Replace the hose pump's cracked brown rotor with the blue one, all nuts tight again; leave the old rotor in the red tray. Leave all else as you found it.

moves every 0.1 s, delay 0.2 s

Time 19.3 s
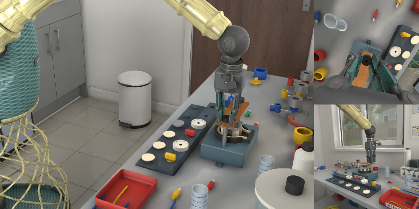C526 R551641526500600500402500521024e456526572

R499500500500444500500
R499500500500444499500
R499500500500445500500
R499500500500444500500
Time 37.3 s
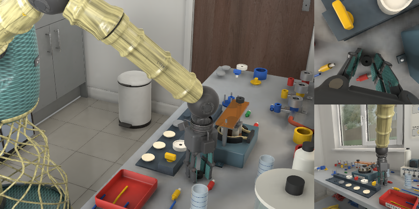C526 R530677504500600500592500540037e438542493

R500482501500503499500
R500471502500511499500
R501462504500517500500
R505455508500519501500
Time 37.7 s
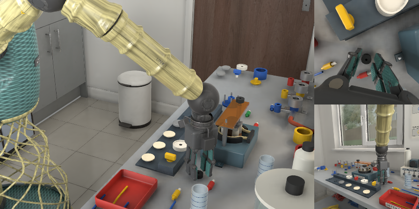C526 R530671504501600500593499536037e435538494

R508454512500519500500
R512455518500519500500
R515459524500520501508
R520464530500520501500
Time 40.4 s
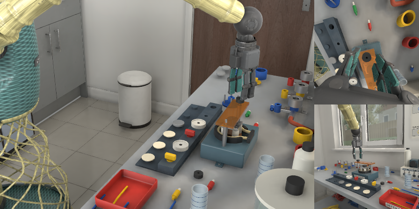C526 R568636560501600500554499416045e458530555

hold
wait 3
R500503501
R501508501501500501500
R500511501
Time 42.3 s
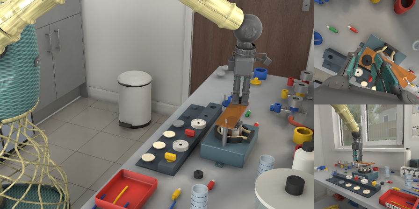C526 R568642559500600500475500403037e460532567

R500499501500500500481
hold
R500500500
hold
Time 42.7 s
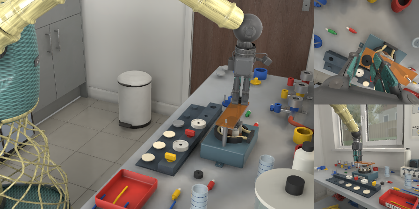C526 R568642559500600500474500404025e460532568

hold
R500500501500499500492
hold
hold
R500500501500488500500
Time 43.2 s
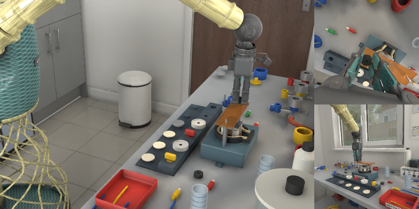C526 R568642559500600500474500403024e460532567

R500500501500474500500
R500500501500462500500
R500500501500454500500
R500500500500450500500
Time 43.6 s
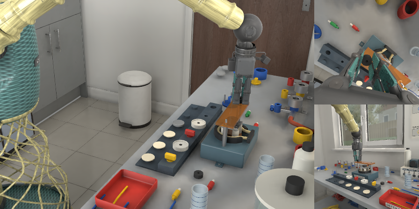C526 R568642559500600500507500400024e460531563

R500500501501450500500
R500500501501450500500
R500500501500450500500
R500500501500450500500
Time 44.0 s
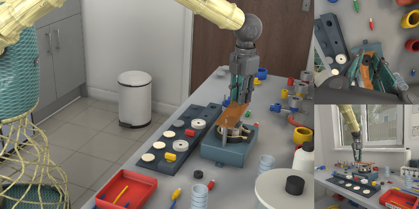C526 R568642560500600500573500431024e460533551

R500500501501450500500
R500500501501450500500
R500500501501450500500
R500500501500451500500
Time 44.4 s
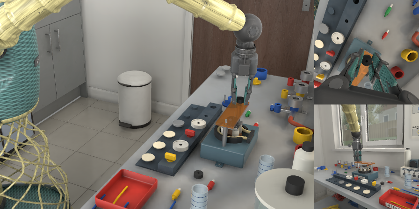C526 R568642560500600500600500500024e459536541

R500500501500451500500
R500500501500450500500
R500501501500451500500
R500501501500459500500
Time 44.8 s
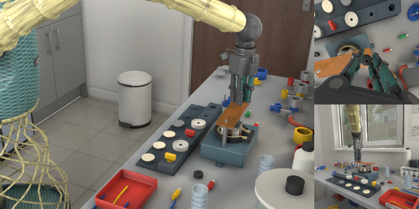C526 R568642560500600500574500568024e459540532

R500501501500469501500e501512485
R500501501500482501500
hold
hold
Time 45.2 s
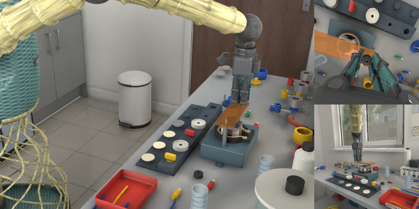C526 R568642560500600500536500593024e460544527

hold
R500501501501513500512
R500501501501527500500
R500500501500540500500
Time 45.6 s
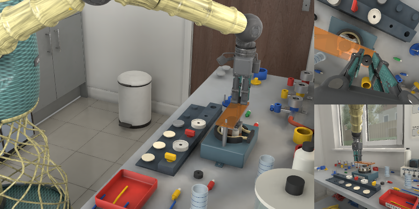C526 R568642560500600500541500591027e460544526

R500499500500550500500
R499499500500555500500
R500499500500556500500
R500499500500556501500
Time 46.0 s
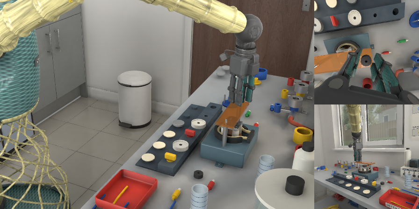C526 R568642560500600501585500553036e460541531

R500499500500556501500
R500499500500555500500
R500499501500555500500
R499499501500556500500
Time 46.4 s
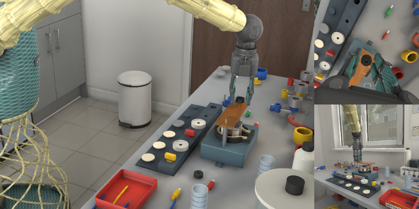C526 R568642559500600501593501463036e460535545

R500500501499556500500
R500500500500555501500
R500499500500555500500
R499499500500555500500
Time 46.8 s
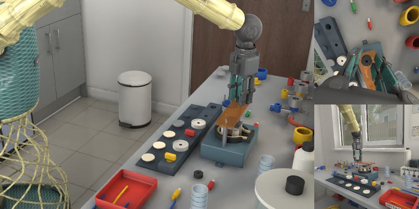C526 R568642560500600501534501406036e460532557

R499499501500555500500
R500500501500556500500
R500500500500555501500
R500500500500555501500
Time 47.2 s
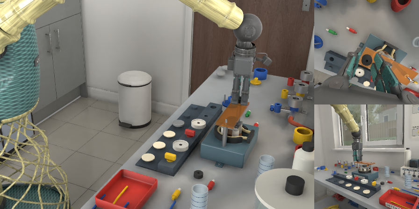C526 R568642560500600501453501412036e460531570

R500500500500556500500
R499500501500556500500
R499500500500556500500
R500500500500555500500
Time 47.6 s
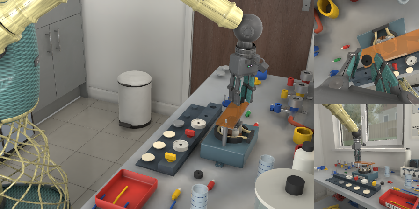C526 R568642559500600501403500476036e461534582

R500500500500555500500
R500500501500555501500
R500500500500555501500
R500500500500555500500
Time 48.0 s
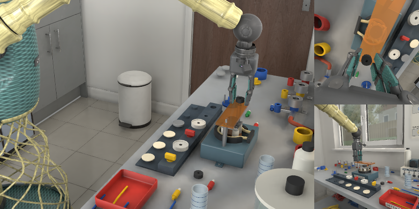C526 R568642559500600501417499556036e462538593

R499500500500554500500
R499500500500545500500e501505508
R500500500500531500481
R500499499500505500500
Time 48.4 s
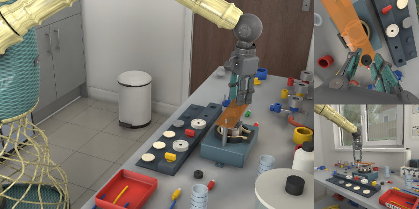C526 R568642559500600501473499596036e463542599

R499500500499481500500e498489483
R500499501499462500500e497482470
R499499500500449500500
R500499500501444500492
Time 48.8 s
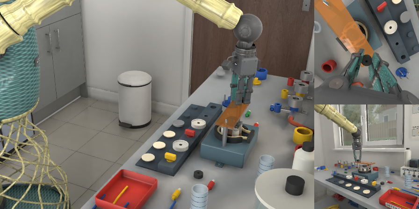C526 R568642559500600500461500592024e462539593

R500499500500444500500
R500499500500444500500
R500499500501444500500
R500499500501444500500
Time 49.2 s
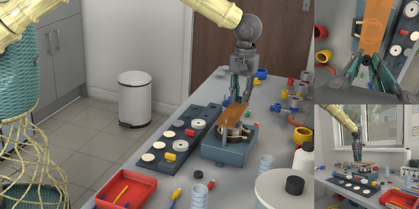C526 R568642559500600500406500533024e461534582

R500499500500445500500
R500499500500444500500
R500499500500444500500
R500499500500445500500
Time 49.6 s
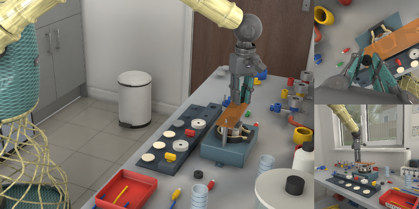C526 R568642559500600500413500451024e460531570

R500499500500445500500
R500499500500444500500
R499499500500444500500
R500499500500445500500
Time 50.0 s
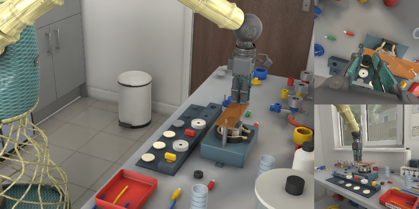C526 R568642559500600500478500403024e460532557

R500499500500445500500
R500499500500444500500
R499499500500444500500e499510470
R499499500500445500500
